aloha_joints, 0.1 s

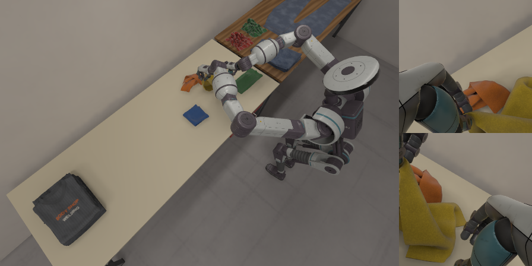R joints 137 14 -104 90 62 -76 91, 847 114 894, 3 0 -100, 99 -15 3, 38, tips 21 28 153, 30 87 155, 6 88 154. L joints 142 48 -107 87 73 -58 48, 927 297 955, 3 1 -100, -100 -5 -3, 0, tips 21 -50 151, 29 -71 154, 6 -70 153. Torso joints 296. Base. Camera 270 1105 2178, 27 -33 -90, -74 -68 2
[2.484, 0.841, -1.867, 1.514, 1.280, -1.018, 0.845, 0.00, 0.021, -0.050, 0.151, 0.029, -0.071, 0.154, 0.006, -0.070, 0.153, 2.394, 0.248, -1.821, 1.564, 1.082, -1.320, 1.582, 0.32, 0.021, 0.028, 0.153, 0.030, 0.087, 0.155, 0.006, 0.088, 0.154, 0.296, 0.000, 0.000, 0.000]

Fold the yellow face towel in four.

[2.499, 0.802, -1.873, 1.447, 1.347, -0.991, 0.751, 0.00, 0.022, -0.055, 0.149, 0.029, -0.065, 0.152, 0.006, -0.069, 0.153, 2.397, 0.193, -1.818, 1.530, 1.103, -1.425, 1.699, 0.32, 0.021, 0.028, 0.153, 0.030, 0.088, 0.155, 0.006, 0.087, 0.155, 0.293, 0.000, 0.000, 0.000]
